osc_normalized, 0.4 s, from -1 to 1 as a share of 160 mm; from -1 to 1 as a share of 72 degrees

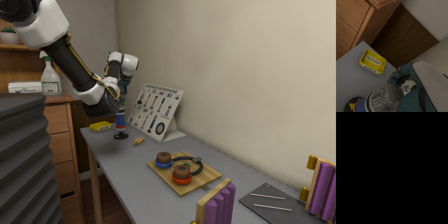R 554 -265 202, 0 0 -100, 82 58 0, 54, tips 15 12 124, 24 81 126, 6 81 126, -10 40 66, -21 39 60. Base. Camera -410 -451 402, 96 -7 -26, -7 -100 2

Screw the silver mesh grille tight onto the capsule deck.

[0.003, -0.004, -0.004, 0.000, 0.000, -0.131, 0.38, 0.000, 0.040, 0.000, 0.000, -0.050, 0.000, 0.000, -0.058, 0.000, 0.000, 0.000, 0.000, 0.000, 0.000, 0.000, 0.000, 0.000, 0.000]
